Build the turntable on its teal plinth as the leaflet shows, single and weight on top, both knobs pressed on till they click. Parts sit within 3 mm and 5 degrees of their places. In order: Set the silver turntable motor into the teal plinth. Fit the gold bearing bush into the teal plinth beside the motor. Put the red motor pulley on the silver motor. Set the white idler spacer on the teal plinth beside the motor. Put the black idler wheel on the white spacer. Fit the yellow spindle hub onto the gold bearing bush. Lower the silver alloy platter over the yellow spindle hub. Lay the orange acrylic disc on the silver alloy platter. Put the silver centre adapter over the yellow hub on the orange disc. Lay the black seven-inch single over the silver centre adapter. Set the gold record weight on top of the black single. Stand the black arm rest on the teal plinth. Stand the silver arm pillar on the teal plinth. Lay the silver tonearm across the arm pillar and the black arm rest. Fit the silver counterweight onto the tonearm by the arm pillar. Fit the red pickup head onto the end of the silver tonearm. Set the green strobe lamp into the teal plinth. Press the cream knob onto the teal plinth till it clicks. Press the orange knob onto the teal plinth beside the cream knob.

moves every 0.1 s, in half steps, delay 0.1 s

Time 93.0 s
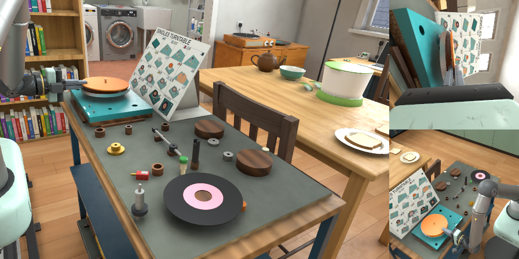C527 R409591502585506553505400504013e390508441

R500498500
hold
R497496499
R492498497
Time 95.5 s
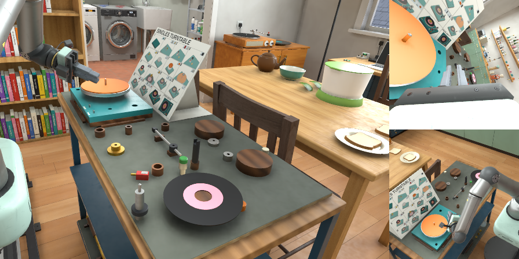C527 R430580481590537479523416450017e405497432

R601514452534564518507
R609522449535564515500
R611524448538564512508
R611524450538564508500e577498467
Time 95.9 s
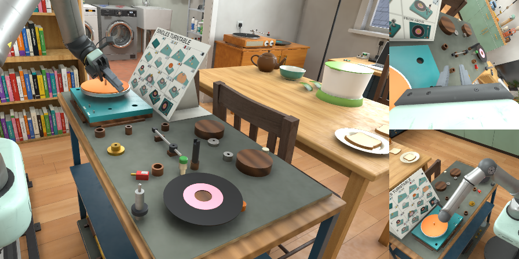C527 R450583471571554455504433426032e416496428

R610524453537564506508
R611524454537566506500
R609522455538566503506
R606524459537566499500
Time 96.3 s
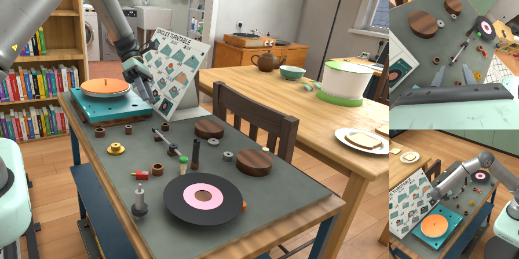C527 R477589460538574445460459418046e436496419

R603524462536564498504
R596524465536564498500
R583522471537566495500
R571522478536568493500
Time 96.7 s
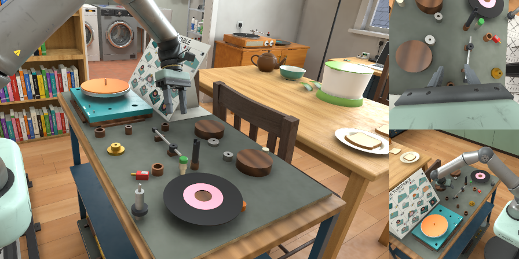C527 R496594453516586452427478436050e446499413

R562524482534566494500
R556524484534566492500
R557524486534566492503
R557522486534566492500
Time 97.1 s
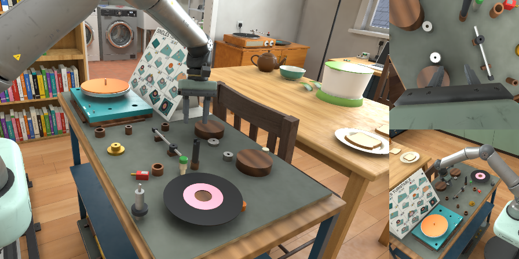C527 R512599449500597475401496484052e457502404

R555522487534562492500
R547518488527552493500
R538512492522540495500
R524508496514526496500
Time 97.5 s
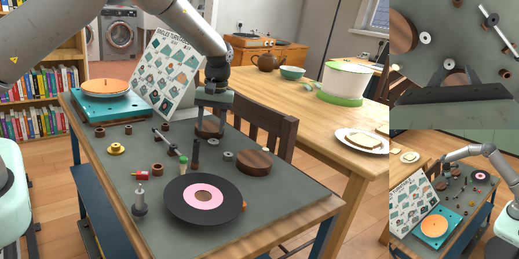C527 R522603446499600496403500524053e462502397

R514504496508514499500
hold
R502500499502502499500
hold
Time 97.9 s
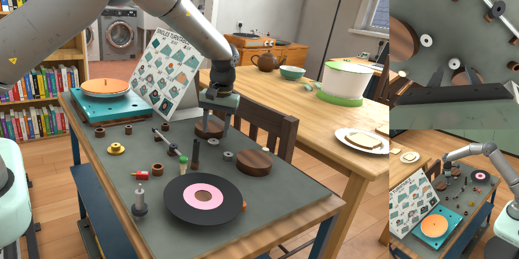C527 R524604446500600500405500531053e462502395

hold
hold
R498518501
R499536503
R501542502
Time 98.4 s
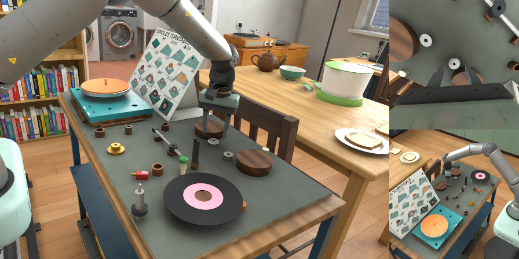C527 R524607446500600500405500531053e463504396

R500534500
R499522498
hold
hold
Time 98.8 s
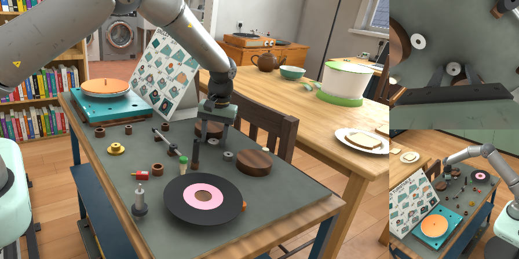C527 R524613446500600500405500531053e465506397

R500500500500500500460
R500500500500500500460
R500500500500500500460
R500500500500500500490
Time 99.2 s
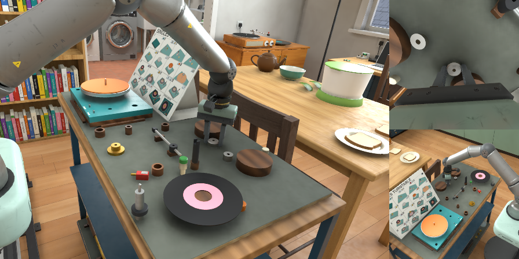C527 R524613446500600500405500531035e465506397

R500500500500500500490
R500498500500500500490
hold
R500500500
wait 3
R500482500
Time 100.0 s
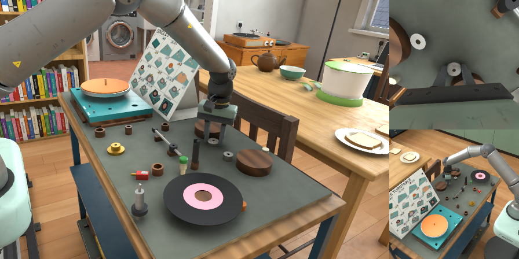C527 R524613446500600500405500531035e465506397

R500460500
R498430501
R492412506
R465406524
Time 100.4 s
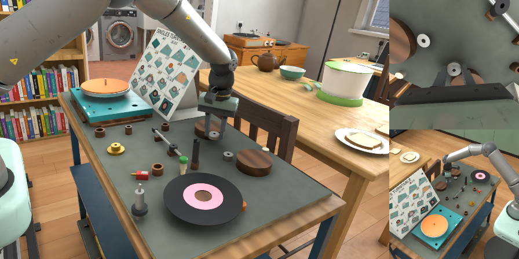C527 R524602446500600501405500531035e460500395

R434416544
R408444559498500501500
R394472567
R389486572
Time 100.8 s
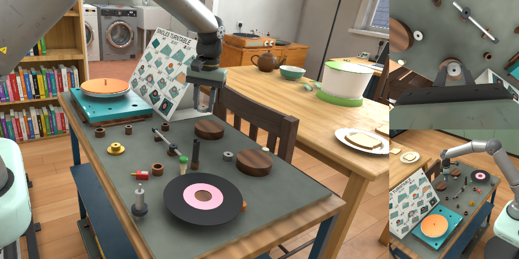C527 R511587455500600500405500531035e451492396

R387486572
R387488572
R387488572
R389488572
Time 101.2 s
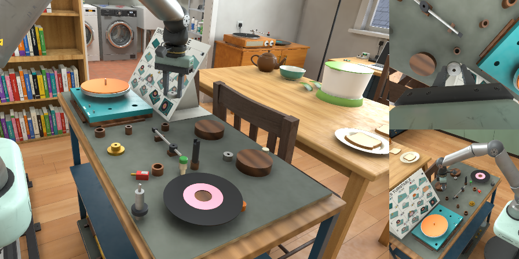C527 R483584473500600500405500531035e437487404

R387488570
R387486572
R387486572
R387488572
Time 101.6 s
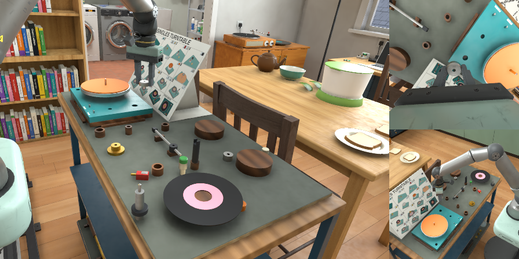C527 R458581488500600500405500531035e428487411

R389488572
R389490572
R394492567
R418512553
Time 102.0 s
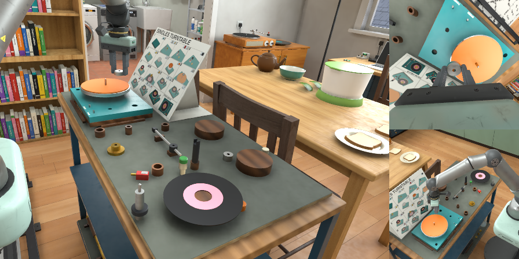C527 R436578502500600500405500531035e422489418

R447530534
R475532517
R492522506
R500512500
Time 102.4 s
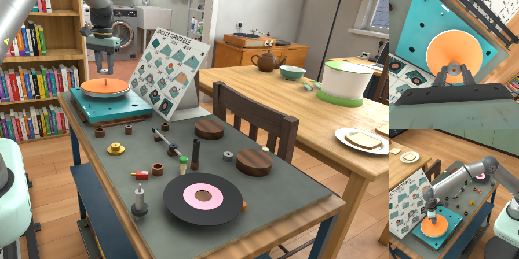C527 R423583511500600500405500531035e417494426

hold
hold
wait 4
R501508502
R501516502
